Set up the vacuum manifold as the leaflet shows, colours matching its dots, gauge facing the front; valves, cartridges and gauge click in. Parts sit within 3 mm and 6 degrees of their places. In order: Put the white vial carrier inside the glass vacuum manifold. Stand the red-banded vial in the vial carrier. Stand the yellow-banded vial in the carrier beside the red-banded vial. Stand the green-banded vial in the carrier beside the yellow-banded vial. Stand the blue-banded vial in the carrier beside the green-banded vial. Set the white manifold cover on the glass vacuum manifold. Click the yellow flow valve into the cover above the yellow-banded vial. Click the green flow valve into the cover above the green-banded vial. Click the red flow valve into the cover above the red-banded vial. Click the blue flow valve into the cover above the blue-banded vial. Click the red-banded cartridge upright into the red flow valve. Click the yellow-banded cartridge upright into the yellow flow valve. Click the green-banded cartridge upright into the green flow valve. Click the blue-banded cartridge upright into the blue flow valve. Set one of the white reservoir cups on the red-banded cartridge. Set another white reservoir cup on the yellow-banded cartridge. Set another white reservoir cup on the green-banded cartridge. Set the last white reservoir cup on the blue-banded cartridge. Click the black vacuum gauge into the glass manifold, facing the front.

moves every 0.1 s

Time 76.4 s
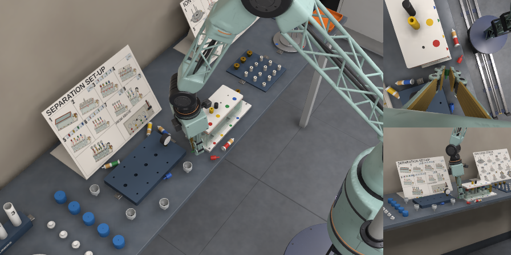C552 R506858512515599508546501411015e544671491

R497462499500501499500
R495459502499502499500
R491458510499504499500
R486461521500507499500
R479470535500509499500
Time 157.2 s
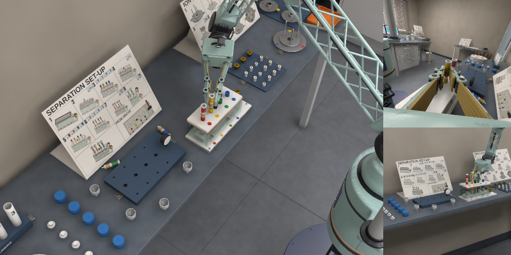C552 R519832546488521403401500513015e568714578

hold
hold
R499502500
R499504501
R499505501
R499507501
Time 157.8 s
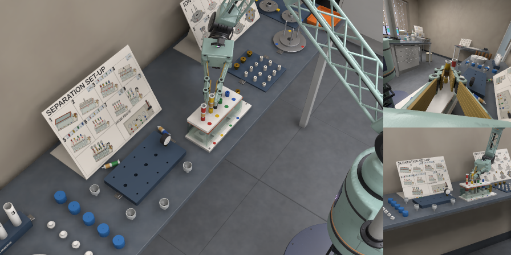C552 R519832546488520403401500512015e568715578

R499509500
R499510500
hold
hold
R499507500
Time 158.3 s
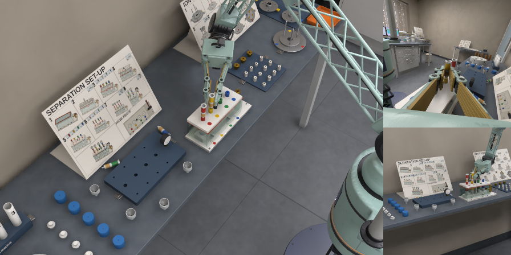C552 R519832546488519403401500513015e568717579

R499505500
R499503500
R499502500
hold
hold
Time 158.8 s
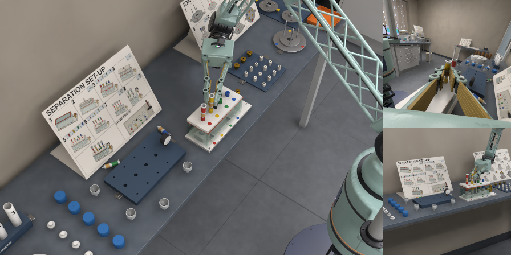C552 R519832546488521403401500513015e568715578

R499503501
R499504501
R499506500
R499508500
R499509500
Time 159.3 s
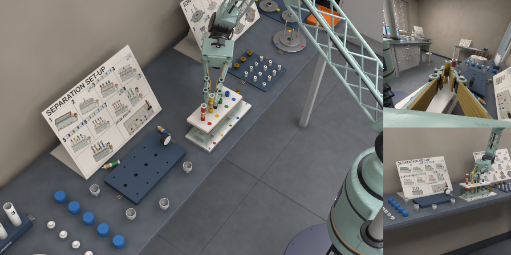C552 R519832546488520403401500513015e568716578

R499510500
R499510500
hold
hold
R499508500
R499505500
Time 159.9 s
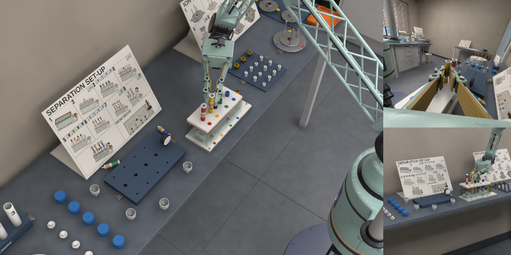C552 R519832546488519403401500513015e568717578

R499503500
R499502500
hold
hold
R499503500
R499504500
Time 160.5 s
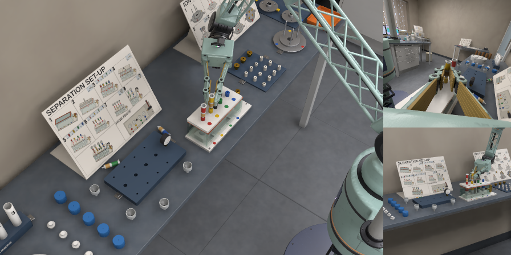C552 R519832546488521403401500513015e568715578

R499506500
R499508501
R499509500
R499510500
hold
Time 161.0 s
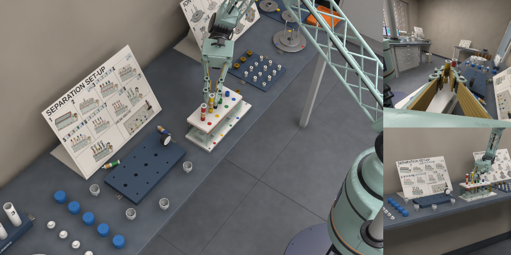C552 R519832546488519403401500513015e568716578

hold
R499506500
R499502500
R499499499
R499497499
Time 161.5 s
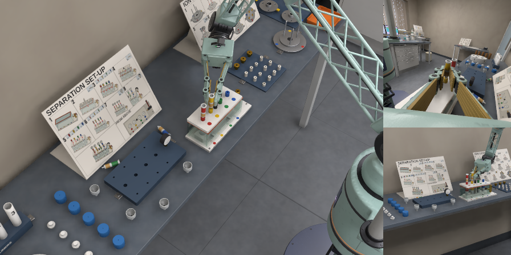C552 R519832546487522403401500513015e568714578

R499496498
R500498497
hold
hold
hold
R500501500
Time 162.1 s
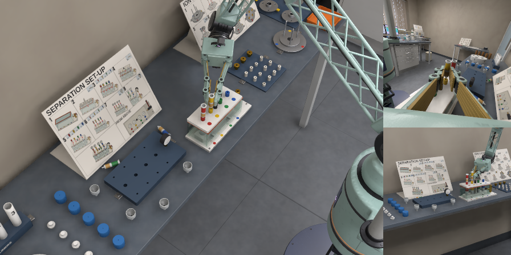C552 R519831545487522403401500513015e568713577

R500503500
R500504500499500500500
R500505500
R500504500
R500504501
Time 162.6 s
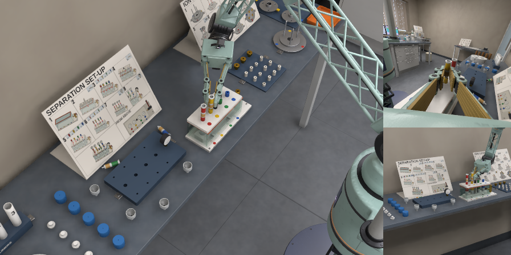C552 R519832545488520403401500513015e568715578

hold
R500503500
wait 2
R500502501
R501501502
hold
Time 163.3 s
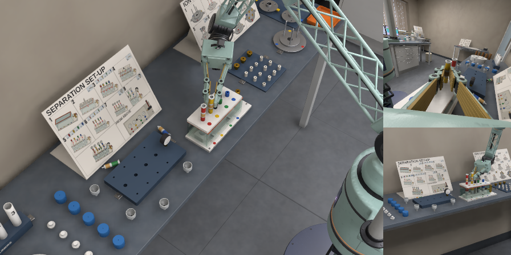C552 R519833545488520403401500513015e568716578

R502501502
R502501502
R502502502
hold
R500502500
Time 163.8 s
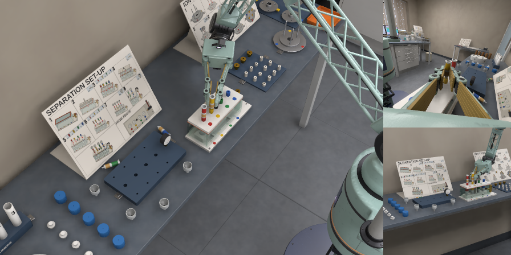C552 R520833546487520403401500513015e568716578

R500503500
R500503500
hold
R500502500
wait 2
R500504500
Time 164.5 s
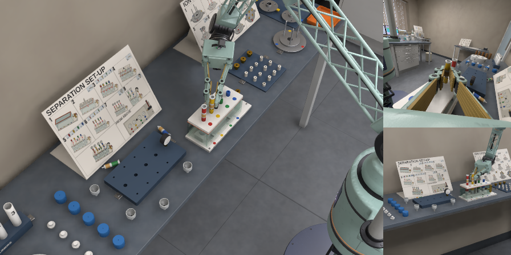C552 R520834546487520403401500513015e568716579

R500507500
R500509500
R500510500
R500510500
R500510500
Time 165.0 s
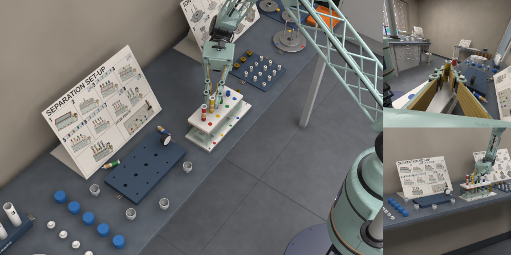C552 R520835546487519403401500513015e568719580

R500512500
hold
hold
hold
R499509499
R499505499
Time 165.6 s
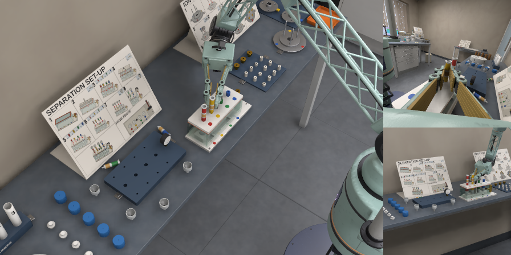C552 R520835546487518403401500513015e568719580

R500503499
R500501500
R500501500
hold
hold
R500501500501500500514
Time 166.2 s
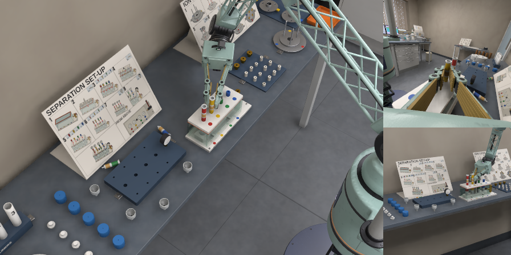C552 R520835546487521403401500513015e568717579

hold
hold
hold
hold
hold
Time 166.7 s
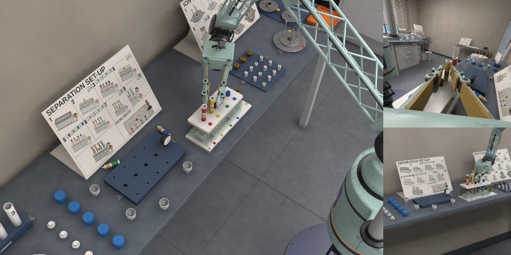C552 R520835546487521403401500513029e568717579

R500496503
R501490508
R502483514
R502477519
R500474520500501499500
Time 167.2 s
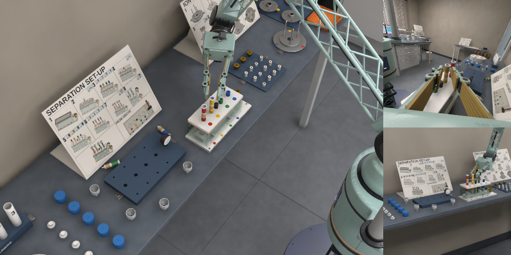C552 R521828553487522403401500513029e571714579

R498473518500502499500
R490477508501504498500
R479482496503505498500
R466487481504507497500
R454492471506510495500
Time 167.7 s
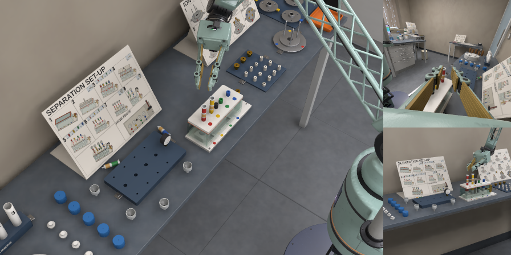C552 R510818552480527406402504522029e572704574

R447494464508514494500
R443496462510516493500
R442498462511518493500
R442500462511519492500
R443501462512520492500
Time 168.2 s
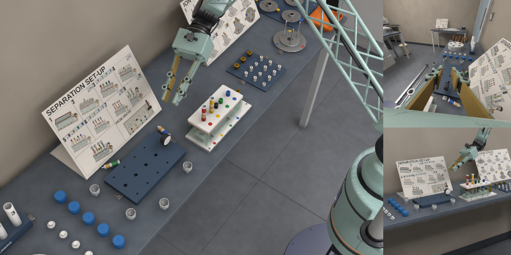C552 R481817532462545420413511548029e565686553

R443503463513520492500
R443506463514520492500
R444511463514521492500
R446520464513521492500
R450529467513520492500
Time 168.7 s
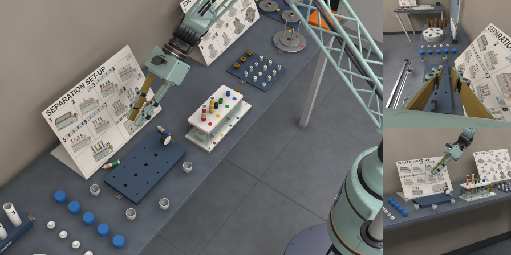C552 R452823513448567446435511575029e557673525

R454540471512519493500
R462548475512518493500
R468554479511516494500
R473553482510513495500
R479547487508511497500
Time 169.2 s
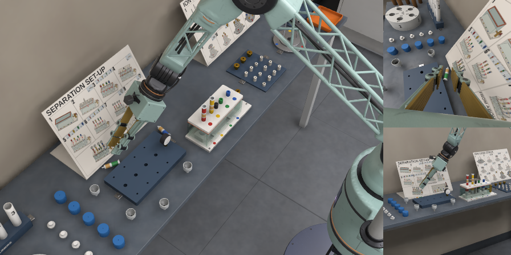C552 R434848502447580471457504590029e540680505

R484539490506508497500
R489530494504506498500
R493521497
R497512499502502500500
hold
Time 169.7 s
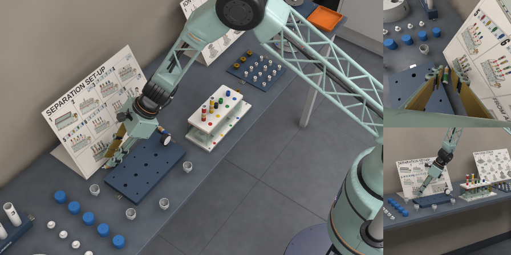C552 R429860500447582479463501593029e532688500

hold
hold
hold
R500500500500500500493
hold
hold
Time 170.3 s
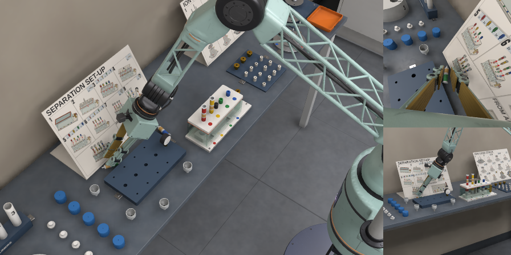C552 R429860500447582479464500593024e531688500

hold
R499504499
R497510498500500501500
R496514498
R496513499
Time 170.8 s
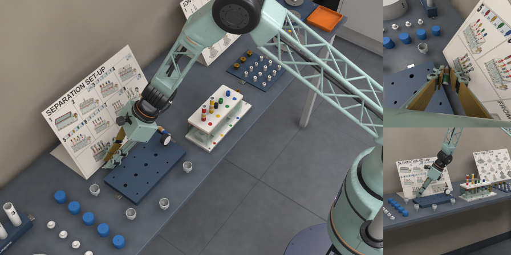C552 R428863499447582479463500593022e530691500

R498508499
R499504500
R500500500
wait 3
R500500500500500500489
hold
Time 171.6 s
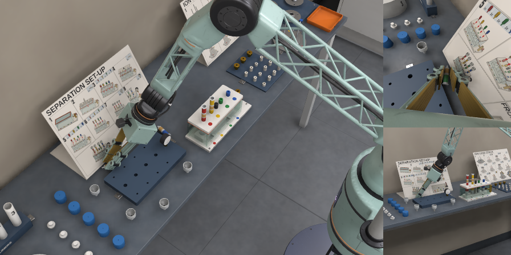C552 R428865499446582479464500593022e528693500

hold
hold
hold
hold
R500499500
R500492500
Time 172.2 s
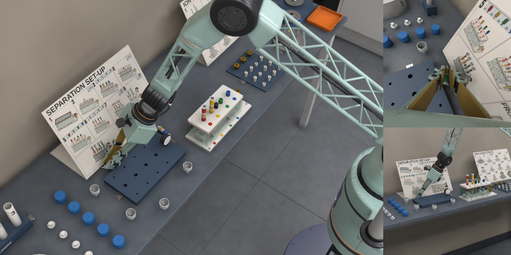C552 R428865499446582479464500593016e528693500

R500484500
R501475501
R503473504
R511478512
R519487521
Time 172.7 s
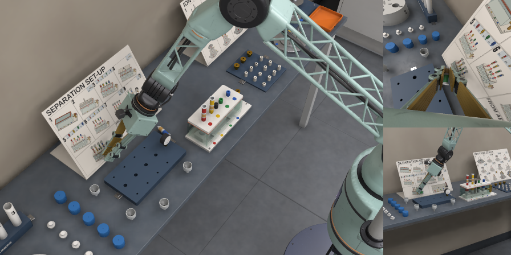C552 R430854501446582480464499593016e534684499

R528495532
R535498541
R541501547
R543503549
R543505550
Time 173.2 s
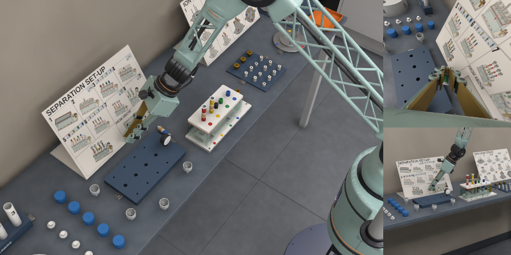C552 R448853522445581479464499593016e544680515

R543506550
R541507548
R539507545
R534509539
R528511533
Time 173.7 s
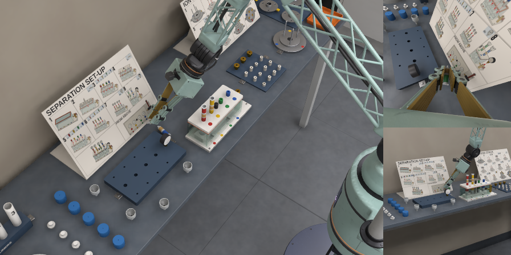C552 R469856545446581479463500593016e555680534

R519516522
R511520513
R504520505
R501515501
hold
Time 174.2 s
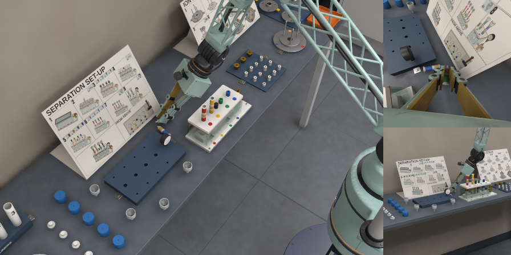C552 R474864552446582479463500593016e555686542

hold
R500500500
hold
R500501500500500500510
hold
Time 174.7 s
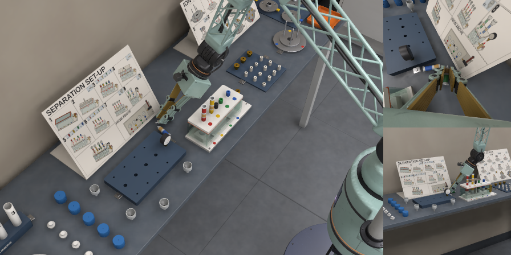C552 R474865552446582479464500593016e555687541

R500500500
hold
R500499500
R502493501
R505487502
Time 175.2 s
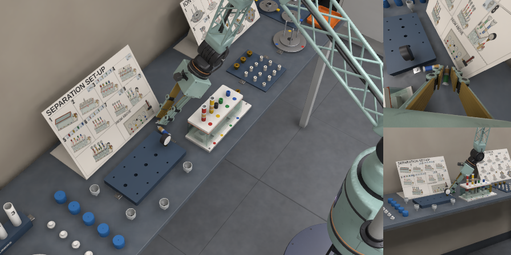C552 R474864552446582479464500593026e555686541

R508485503501500497500
R510489504502500494500
R509494504503500493500
R508498504502500495500
R505500502501500497500
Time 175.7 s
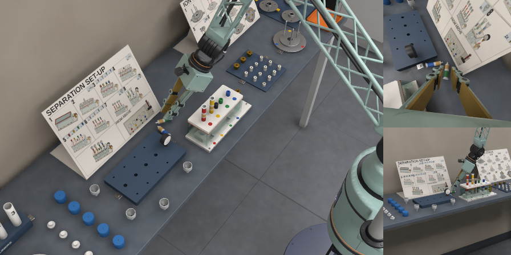C552 R479859554452586482464500593026e559680538

R502500501
hold
hold
R499508499
R498516498500499499500
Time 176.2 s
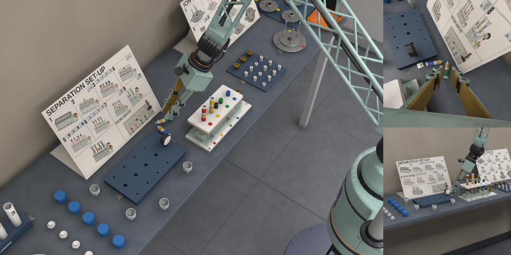C552 R479860554453587482464500593026e559680538

R497519498
R497514499
R498507500
hold
hold
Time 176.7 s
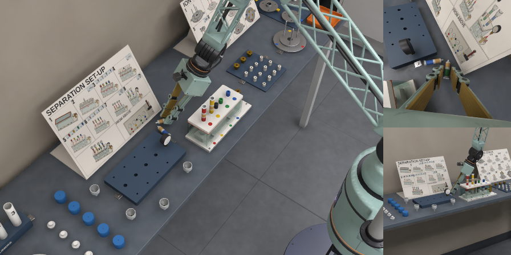C552 R478866553454587482463500593026e555685539

hold
R500500500500500500490
R500500500500500500474
hold
hold
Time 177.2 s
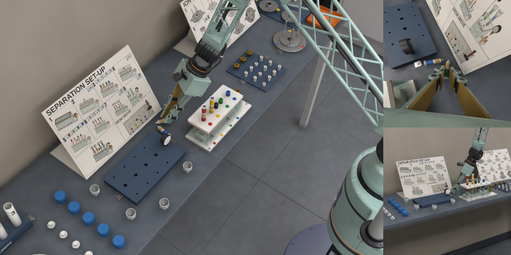C552 R478866553454587482463500593016e555685539

hold
hold
R500499500
R500493500500499501500
R500486500501497502500
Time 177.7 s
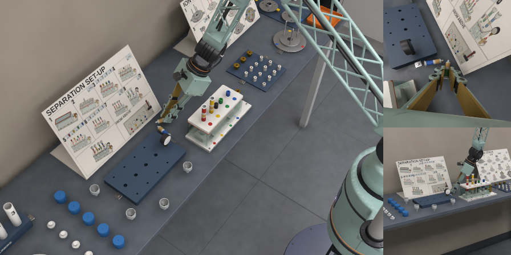C552 R478864553454587481462500593015e556684539

R501479500504490504500
R502476500506482505500
R504474500507476507500
R505473500508473509500
R506475500509472510500
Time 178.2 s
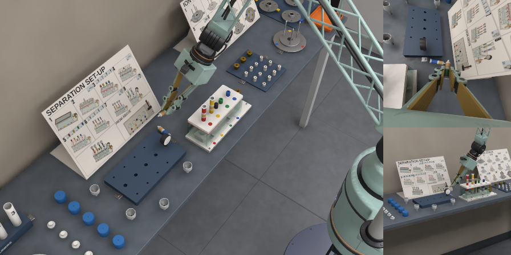C552 R480851553451584476433482572015e563677538

R506476500509471511500
R506477501509471511500
R506479501509471512500
R506480501509471512500
R507481501510472513500
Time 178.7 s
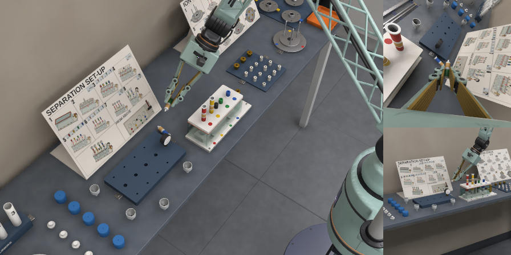C552 R483840554450579465413456524015e570672541

R507481500510473513500
R507482500509473513500
R509483501509473514500
R510485501509473514500
R511485501510473515500
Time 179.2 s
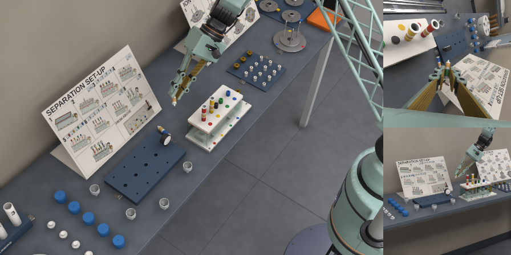C552 R487831554450575456425437479015e576670544

R512486502510473515500
R513487502509473516500
R514488501509474517500
R516490501508474517500
R517492501509474517500
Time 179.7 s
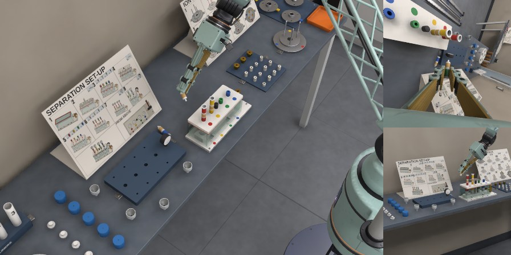C552 R495824555452569446470429436015e580670548

R518495502508474517500
R519496502508475518500
R519497502508475519500
R520499501508475519500
R521500502508475519500
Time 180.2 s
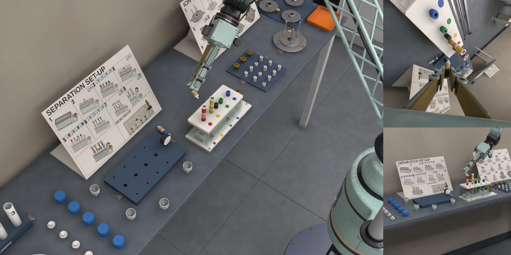C552 R505823555457564436525441424015e584673554

R522500502508476520500
R522500502507477520500
R523501502507477521500
R524502503507476521500
R526503503506477521500
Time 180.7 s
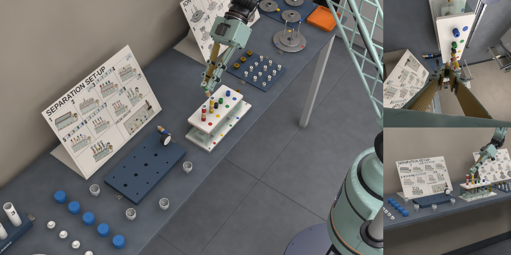C552 R517823557462558428572470438015e587677561

R525504503505480519500
R523505502504482517500
R521506502504485514500
R518506501503488511500
R514505501502492508500
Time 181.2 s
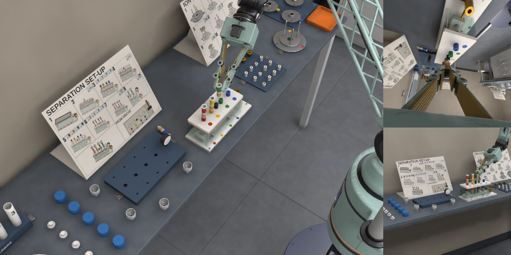C552 R528826558467554422591497459015e590681568

R509503501501495505500
R504502500500497502500
R501501500
hold
hold
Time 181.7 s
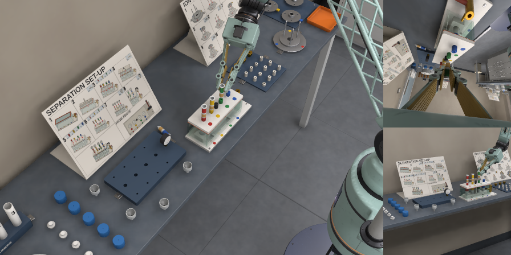C552 R530826558468553421593500462015e591683569

R500502500
R500504501
R500506501
R500506501
R500506500
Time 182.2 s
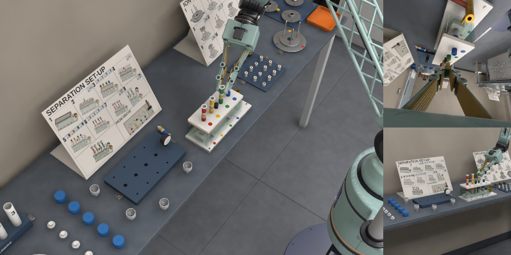C552 R530829558468552421592500462015e590684571

R500505500
hold
hold
R500502500
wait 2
R500504500
R500507500
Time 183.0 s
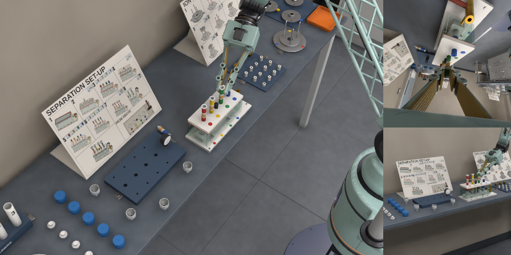C552 R530829558468552421592500462015e590685571

R500509500
R500510500
R500509500
R500511500
R500512500
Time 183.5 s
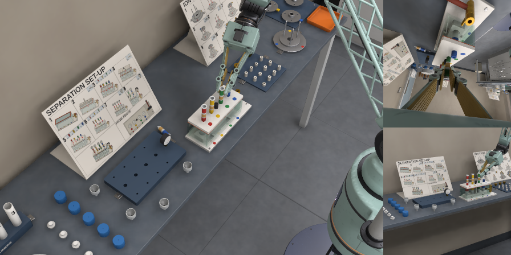C552 R530831558467551420592500462015e590687573

R500513499
hold
R499512499
R499509499
R499505499
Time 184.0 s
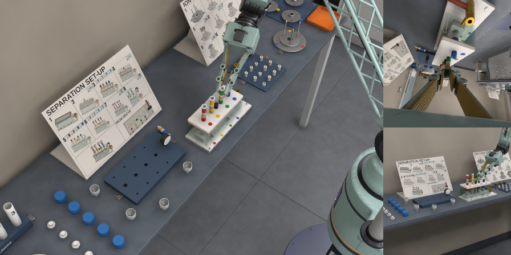C552 R530831558467550420592500462015e590688573

R499503499
R499501499
hold
hold
R500500500500500500500
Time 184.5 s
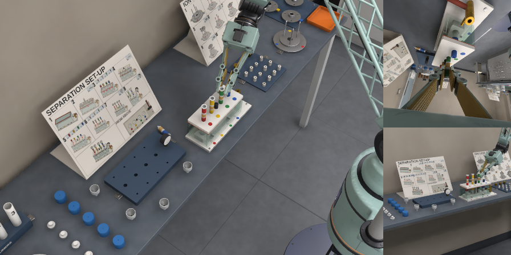C552 R530831558468552421592500462015e590686572

hold
hold
hold
R500500500500500500540
R500500500500500500540
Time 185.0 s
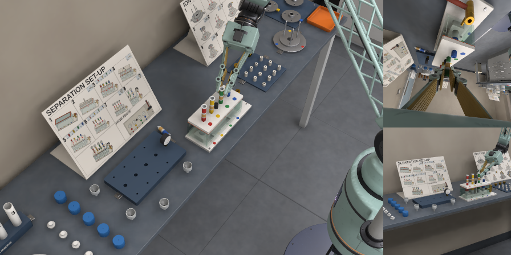C552 R530831558468552421592499462015e590686572

R500500500500500500540
R500500500500500500540
R500500500500500500537
hold
hold
